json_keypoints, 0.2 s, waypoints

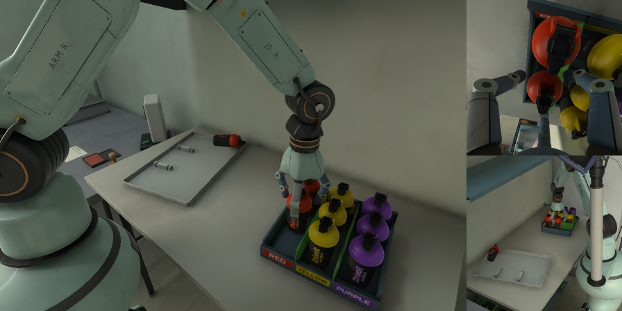R 403 -303 104, 0 0 -100, -19 -98 0, 68, tips 0 -42 147, 37 21 146, -36 21 147. Base. Camera -32 -512 516, 62 59 -51, 67 -74 -5
{"arm": {"points": [402.5, -302.3, 224.0, 411.2, -259.5, 103.9, 394.5, -346.0, 104.1], "thumb": [0.0, -41.7, 146.5], "index": [36.8, 21.2, 146.4], "middle": [-36.4, 21.0, 146.8]}, "base": [0.0, 0.0, 0.000]}

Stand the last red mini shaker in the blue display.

{"arm": {"points": [402.5, -302.3, 224.0, 412.0, -255.3, 103.9, 393.7, -350.1, 104.1], "thumb": [0.0, -46.5, 146.5], "index": [39.9, 23.1, 146.4], "middle": [-40.8, 23.3, 146.8]}, "base": [0.1, -0.1, 0.000]}
